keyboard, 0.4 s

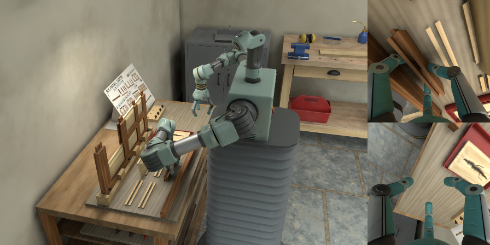R 73 1036 1757, 0 100 0, -97 0 26, 72, tips 0 -44 147, 38 22 146, -38 22 147. L -105 1147 1403, 0 100 0, -96 0 27, 58, tips 0 6 145, 44 -30 146, -44 -30 146. Base. Camera 2012, -1 53 85, 100 3 0

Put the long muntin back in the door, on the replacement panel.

R> x1 L> a1 r43 x15
